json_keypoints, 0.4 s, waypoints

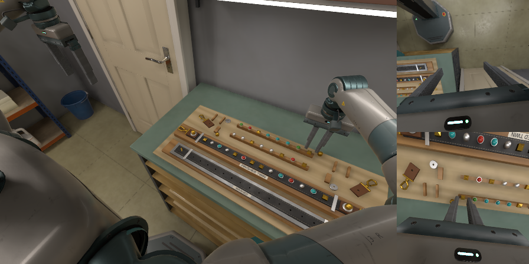R 686 -387 64, 0 0 -100, 7 100 0, 25. L 402 397 334, 0 0 -100, 0 100 0, 128. Base. Camera 118 -285 666, 54 39 -74, 51 -86 -8
{"right": {"points": [685.9, -386.9, 184.0, 684.1, -409.5, 64.0, 687.5, -364.7, 63.9]}, "left": {"points": [402.0, 397.8, 454.1, 401.8, 471.5, 333.9, 401.6, 323.5, 334.3]}, "base": [0.0, 0.0, 0.000]}

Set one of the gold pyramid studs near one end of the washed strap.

{"right": {"points": [684.3, -386.4, 160.6, 682.5, -409.0, 40.7, 685.8, -364.2, 40.6]}, "left": {"points": [402.0, 398.0, 454.0, 401.8, 471.5, 333.8, 401.5, 323.5, 334.3]}}
